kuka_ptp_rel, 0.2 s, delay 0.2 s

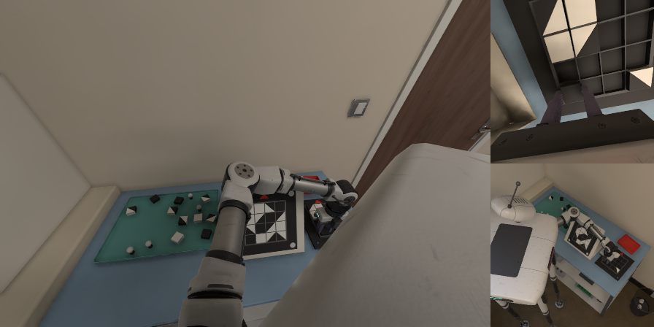R joints 40 94 106 89 -95 -74 -94, 313 -554 36, 0 0 -100, -56 -83 0, 35. Torso joints 659. Base. Head -40 37. Camera 236 -56 665, 61 -52 -60, -65 -76 0

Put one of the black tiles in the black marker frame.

GRIP(49.8)
